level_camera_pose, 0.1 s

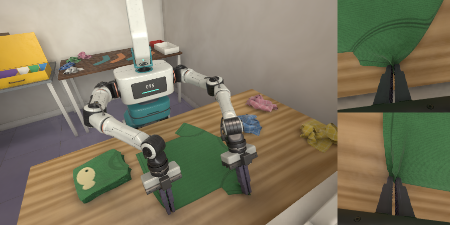R -33 633 279, 15 94 -31, 90 0 44, 6. L 263 632 340, 20 87 -46, 91 0 41, 5. Base. Camera 1450, -3 59 81, 100 6 0
R492658320515594469590500544006 L566658335520587454591500541005 B500500500

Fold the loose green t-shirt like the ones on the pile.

R492659320515594469590500544003 L566658335521586454591499541003
